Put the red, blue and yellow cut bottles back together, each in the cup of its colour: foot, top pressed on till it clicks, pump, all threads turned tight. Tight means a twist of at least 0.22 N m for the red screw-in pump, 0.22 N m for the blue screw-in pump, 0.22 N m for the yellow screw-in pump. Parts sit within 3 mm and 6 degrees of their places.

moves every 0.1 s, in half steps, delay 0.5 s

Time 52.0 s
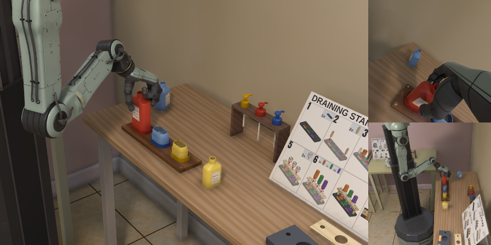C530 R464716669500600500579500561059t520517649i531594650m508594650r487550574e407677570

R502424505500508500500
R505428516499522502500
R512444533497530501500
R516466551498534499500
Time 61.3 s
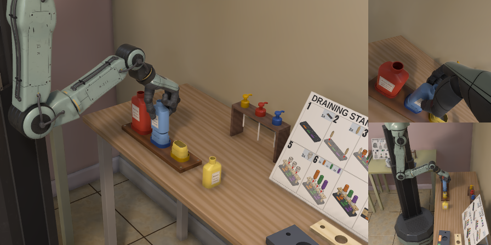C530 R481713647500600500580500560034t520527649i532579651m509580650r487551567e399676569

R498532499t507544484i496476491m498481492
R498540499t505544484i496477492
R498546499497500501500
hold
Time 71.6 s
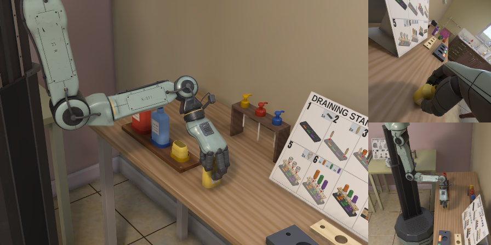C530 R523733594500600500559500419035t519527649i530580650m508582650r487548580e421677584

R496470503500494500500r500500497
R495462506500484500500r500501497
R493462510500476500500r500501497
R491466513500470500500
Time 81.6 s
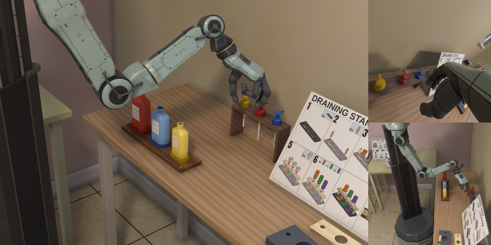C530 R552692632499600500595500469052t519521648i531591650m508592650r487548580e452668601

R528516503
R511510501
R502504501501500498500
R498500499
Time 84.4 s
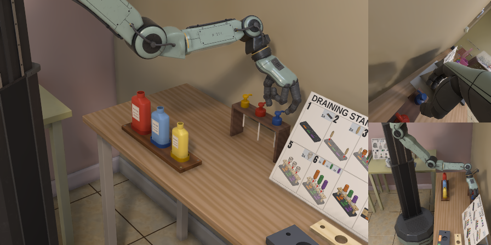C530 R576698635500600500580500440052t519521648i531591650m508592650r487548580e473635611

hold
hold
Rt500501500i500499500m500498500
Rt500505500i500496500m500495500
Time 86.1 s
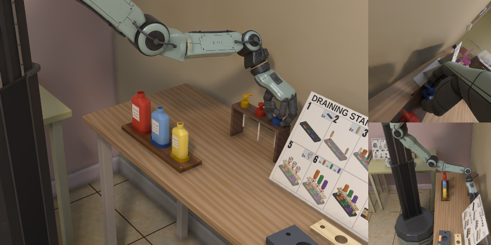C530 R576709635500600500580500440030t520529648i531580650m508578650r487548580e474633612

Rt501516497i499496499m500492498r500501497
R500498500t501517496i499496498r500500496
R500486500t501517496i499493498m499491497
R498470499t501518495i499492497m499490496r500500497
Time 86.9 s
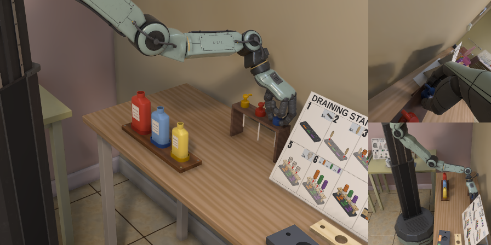C530 R576709635500600500580500440024t520533648i531576650m509575650r487549577e474633612

R491436500500464500500t502523493i498490497m499487495r500501497
R481452501499464502500t502525493i498489497r500501497
R466464505499462502500
R456472506500462500500r500501498
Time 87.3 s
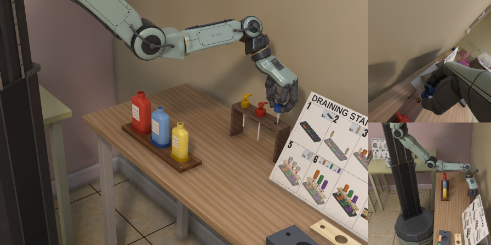C530 R576695635500600500582500443023t520533648i531575649m508575650r487548573e472635610

R450482505500462500500
R450486505502464501500
R450488505502464501500
R450490505501462503500
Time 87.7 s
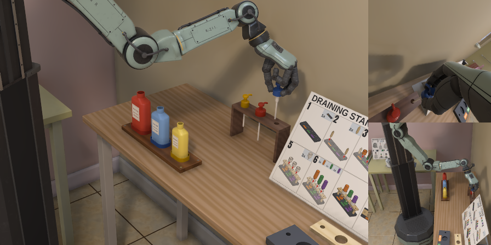C530 R573682635500600500594500467023t520533648i531575650m507574650r487550569e467640606

R447492506499462502500
R446494508500464500500
R447494506502464501500t501524493m500486494r500501500
R447494506501462503500
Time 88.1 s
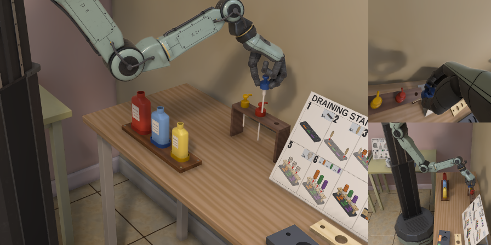C530 R562678636501600500600499496023t520533649i531575650m507575650r487551568e458647601

R447496506501462503500
R449498507501464503500
R449496507501464503500
R447496506499462502500
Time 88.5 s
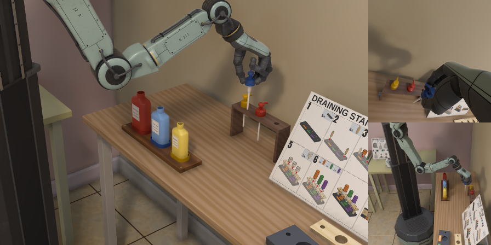C530 R550676638501600500597499524023t520533649i531575650m507575650r487551568e449652596

R447498506499464502500
R447500506501464503500
R447498506501462503500
R447498506501462503500
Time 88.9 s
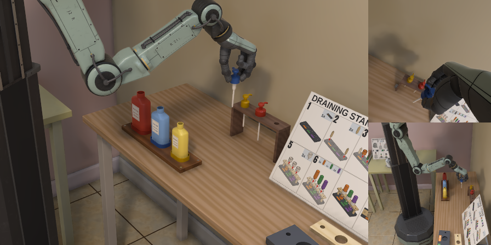C530 R537674640501600500584499554023t520533649i531575650m508575650r487552568e442655592

R449500507501464503500
R449500507501464503500
R446500508499462502500
R447500506499462502500
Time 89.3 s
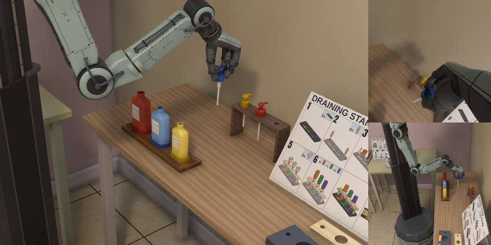C530 R527674641501600500568500574023t520533649i531575650m508575650r487552568e438656590

R447500506501464503500
R447500506501464503500
R447502506499464502500
R448502509499462502500
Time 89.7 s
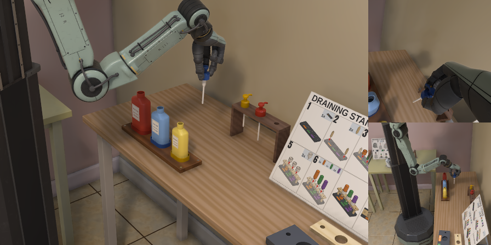C530 R515673642501600500544500590023t520533649i531575650m508575650r487552568e435657588

R448502509501462503500
R444502507501464503500
R437506508499468502500
R435510509499472502500
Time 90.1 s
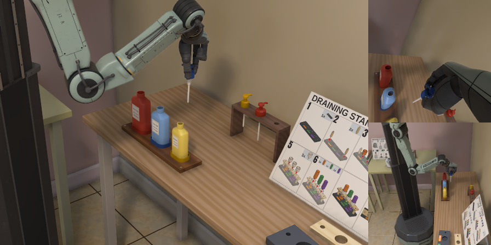C530 R503673644501600500517500599023t520533649i531575650m508575650r487552568e432658588

R449514507499482502500
R469516504
R487510500501498503500
hold
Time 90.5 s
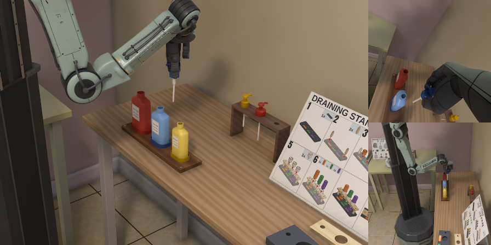C530 R491674646501600500489500599023t520533649i531575650m508575650r487552568e430658588

R502500501
hold
hold
hold
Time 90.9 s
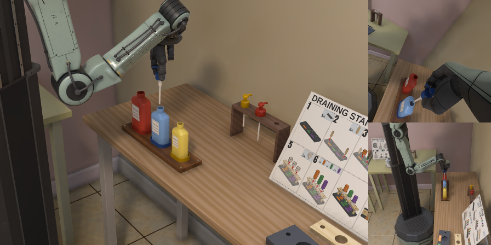C530 R481677647500600500477500597023t520533649i531575650m508575650r487552568e424659586

R504512500
R507524499
R504530500500492500500
R500530500500482500500
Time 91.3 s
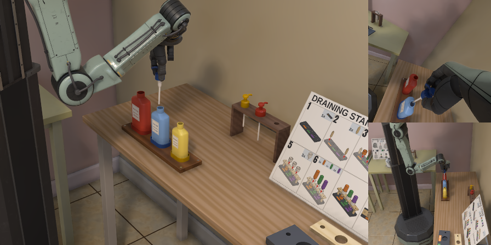C530 R481677647500600500477500597023t520533649i531575650m508575650r487552568e424659586

R499530502500478500500
R497534501500476500500
R498536499500474500500t500524493m499485493
R498534499500474500500
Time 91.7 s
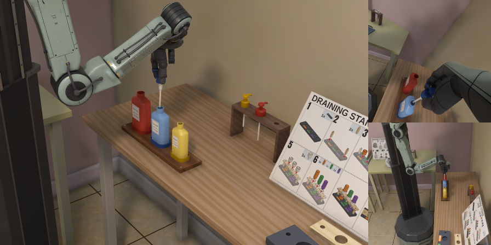C530 R482680647500600500476500597023t520533649i531575650m508575650r487552568e424659586

R498534499500474500500
R498536499500474500500
R498534499501474498500
R500534500501476498500
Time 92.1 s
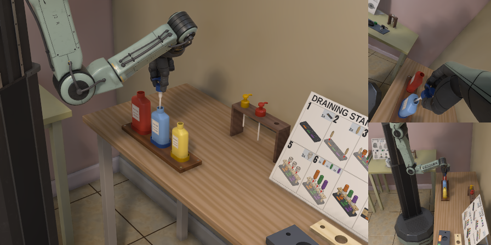C530 R481688647499600500460500591023t520533649i531575650m508575650r487552568e425659587

R500532500500478500500
R498528499500480500500
R498522499500486500500
R500518500498492499500
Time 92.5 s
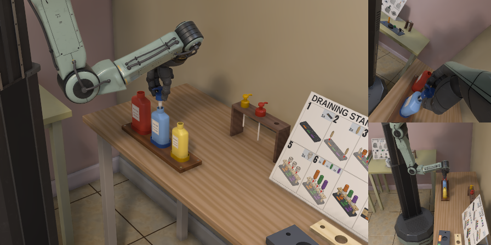C530 R481696647499600500442500581023t519533649i531575650m508574650r487552568e428659588

R500516500498496499500
R500514500500498500500
R500508500
hold
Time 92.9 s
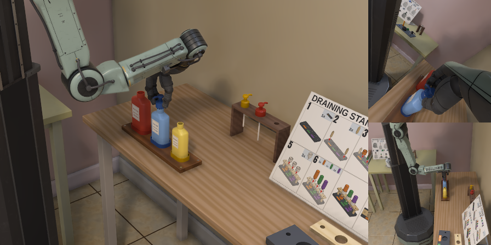C530 R481703647500600500429499571023t519533649i531575650m508574650r487552568e431658590

hold
R500504500500522500500
R500504500500548500500
R501506498500572500500
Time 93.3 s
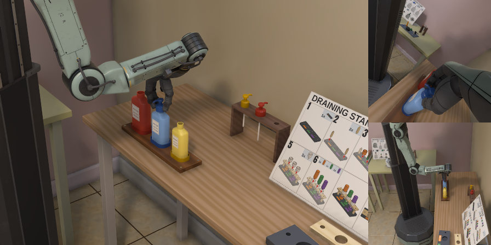C530 R481705647500600500427500568022t519533649i531575650m508574649r487552568e431658590

R501506498500590500500
R499506497502594501500
R501506498501588498500
R501506498501578498500
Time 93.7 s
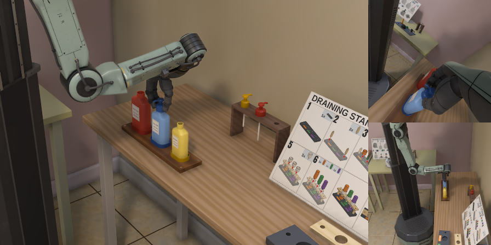C530 R481705647500600500436500576022t519533649i531575650m508574649r487552568e430658590

R501506498501568498500
R502506496501562498500
R500506496501560498500t502524493i498490497
R499506497500556500500
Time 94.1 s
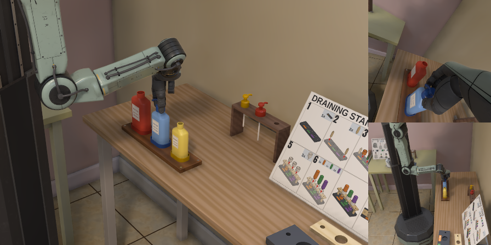C530 R481706647499600500495500600022t519533649i531575650m508574649r487552568e414660582

R501506498500552500500
R501506498501552498500
R499506497501550498500
R499506497500550500500
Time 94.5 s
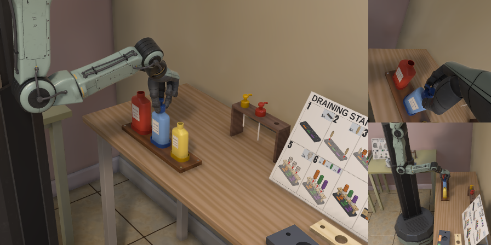C530 R482706647500600500544500590022t519533649i531575650m508574649r487552568e401659574

R499506497500550500500
R501506498500550500500
R501506498500552500500
R499506497500556500500
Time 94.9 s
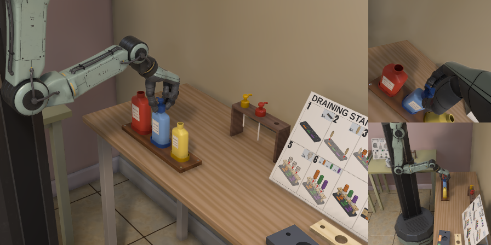C530 R482706647500600500575500566022t519533649i530575650m508574649r487552568e397658568

R499506497498560499500
R499506497498562499500
R499506497500568500500
R499506497499578502500
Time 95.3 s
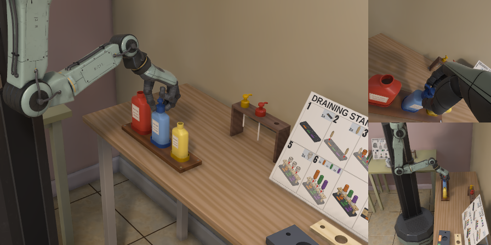C530 R482706646500600500594500534023t519533649i530575650m508574649r487552568e399658566

R499506497497580501500
R498504499497568501500
R500504500497550501500
R501504498498528499500
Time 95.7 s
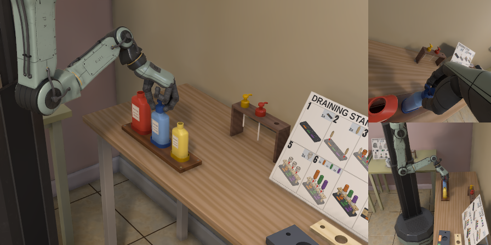C530 R481706646500600501599500489022t519533649i530575650m508574649r487552568e406660570

R499504497
hold
hold
hold
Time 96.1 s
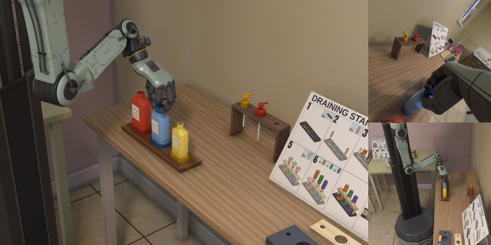C530 R481706646500600501580500440023t519533649i530575650m508574649r487552568e414660584

Rt502516496i499494498m500490496
Rt500504499i500499499m500498499
Rt500499500i500501500m500501500
hold
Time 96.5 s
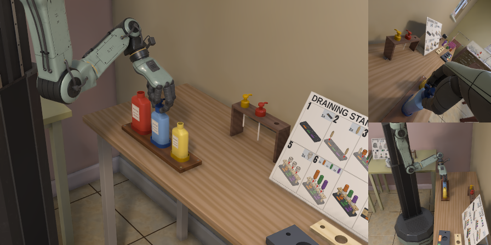C530 R481706646501600500575500434023t519533649i530575650m508574649r487552568e416660587

Ri500501500m500501500
Rt500499500i500501500m500501500
Rt500497500i500504500m500504500
Rt500493500i500508500m500509500r500498504
Rt500493500i500510500m500511500r500499506
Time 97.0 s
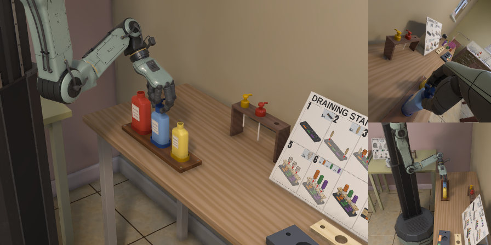C530 R481706646500600500575500434025t519531649i531576649m508575650r487552568e416660587

Rt500496500r500499506
Rt500499500r500499507
Rt500501500
R500500500500494500500r500499504
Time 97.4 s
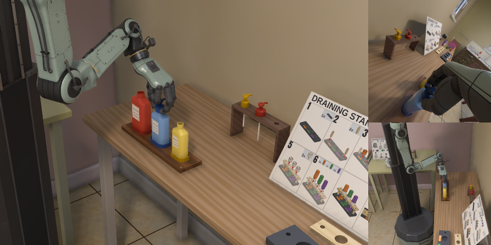C530 R481706646501600500575499434029t519530649i531578650m508577650r487552568e416660587

R500500500500474500500r500499502
R500500500502454501500
R500500500502436501500
R500498500500422500500
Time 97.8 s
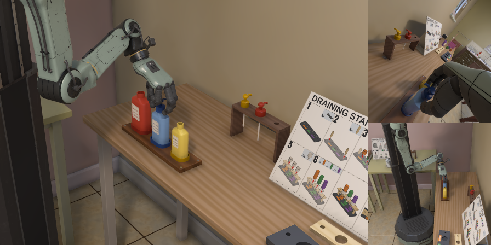C530 R481706646501600500575499434045t519524649i531587650m508588650r487550575e416660587

R500498500500424500500
R500500500501432498500
R500500500503436499500
R499498502503440499500
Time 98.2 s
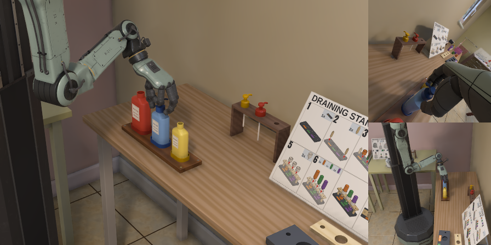C530 R481706646500600500586500449044t519524649i531588650m508588650r487548579e413660582

R499498502503446499500
R500500500500450500500
R502500501500452500500
R502500501503452499500
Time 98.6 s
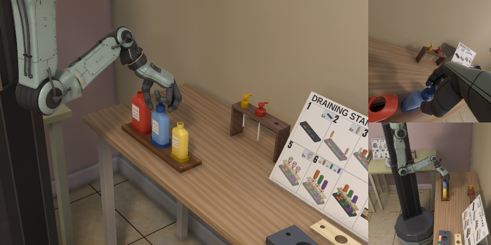C530 R481706646500600499600500502044t519524649i531588650m508588650r487548579e405659570

R500500500503452499500
R498498499500452500500
R500498500500450500500
R500500500500448500500
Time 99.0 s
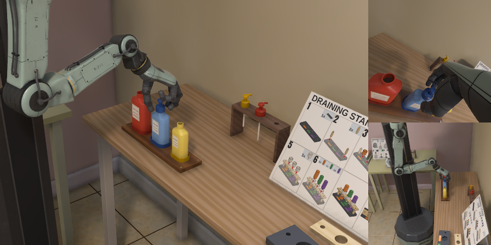C530 R481706646500600499590500544044t519524649i531588650m508588650r487548579e399658566

R500502500499446502500
R502500501499444502500
R501500498500442500500
R499500497500434500500
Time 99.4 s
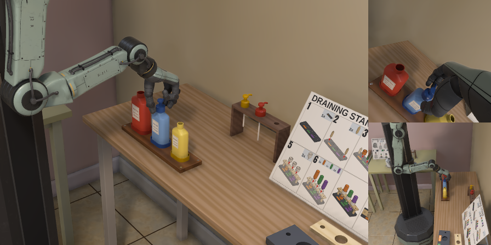C530 R481706647500600500568500574044t519524649i531588650m508588650r487548579e397658568

R500500500499424502500
R502500501499414502500
R500500500499408502500
R500500500499418502500
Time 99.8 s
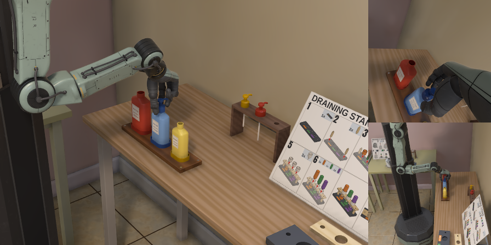C530 R481706647500600500532500595044t519524649i531588650m508588650r487548579e402660575

R500500500497436501500
R498500499497462501500
hold
hold
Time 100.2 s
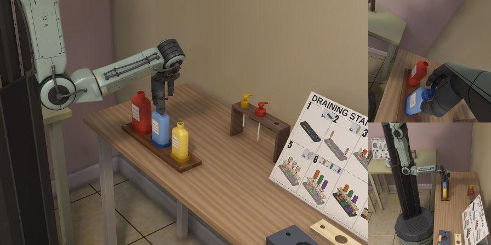C530 R481706647501600501476500597044t519524649i531588650m508588650r487548579e416660582

R500500500t500501500
Rt500505500i500497500m500496500
Ri500496500
Rt500505500i500496500m500495500
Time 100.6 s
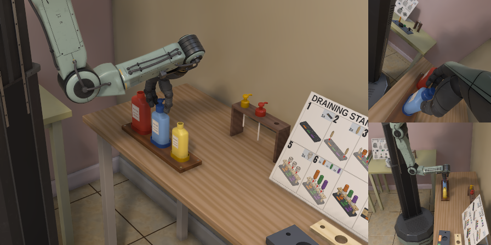C530 R481706647500600501433500574044t519524649i531588650m508588650r487548579e429659589

Rt500505500i500496500m500495500
Rt500504500i500496500m500495500
Rt500504500i500496500m500495500
Rt500505500i500496500m500495500
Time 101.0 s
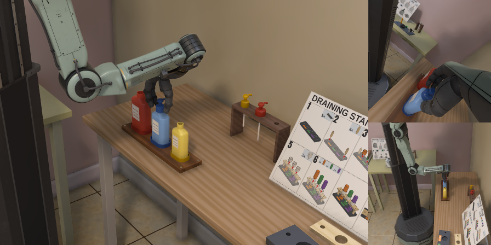C530 R481706647500600500433500574040t519527649i531586650m508586650r487548579e429658589

Rt500500499i500496500m500499500
Rt500499500i500496501m500501500
Rt500503499i500501500m500499499
Rt501514497i499497499m500494498r500500499
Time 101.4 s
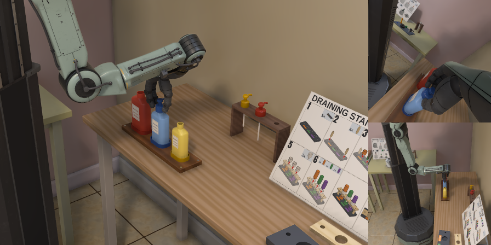C530 R481706647500600500433500574030t519532649i531582650m508581650r487548579e429658589

Rt502520495i499494497m500491497r500500496
R500500500500514500500t501513497i499495498m500493498
R500500500500536500500t501514496i499494498m500492497r500500496
R498500499500560500500t501516496i499492498m499491497r500500497
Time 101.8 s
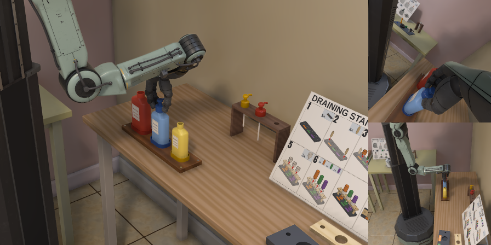C530 R481706647500600500433500574027t519532649i531577650m508579650r487548579e429658589

R498500499500582500500t502519495i499491498m499490497r500500497
R498500499501590498500t502521493i499490497m499489496r500501497
R500500500501584498500t503524492i498489497m500488495r500501497
R500500500501576498500r500501497
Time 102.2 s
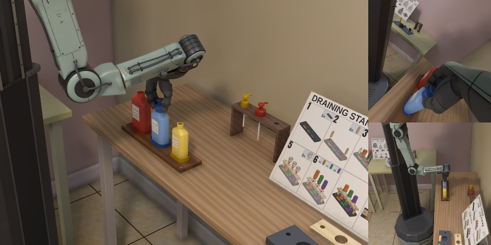C530 R481706647500600500436500577024t520535648i531578649m508578650r487548576e428659588

R502500501501568498500r500501497
R500500500501560498500
R501500498501558498500
R501500498499554497500r500502499
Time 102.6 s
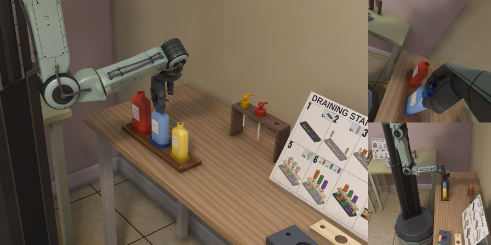C530 R481706647499600500487500599023t519536648i531577650m507578650r487549572e413660581

R500498500499550497500
R499500502501548498500
R500500500500548500500
R500500500500550500500
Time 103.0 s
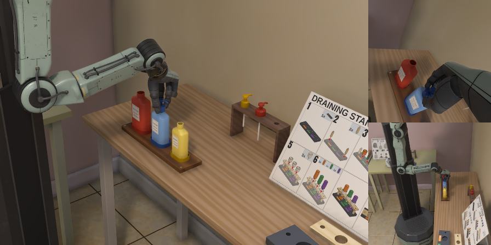C530 R481706647499600500539500592022t520536648i530577650m508578649r487550569e400659574

R500500500500550500500
R500500500500550500500
R502498501500550500500
R500498500498554499500
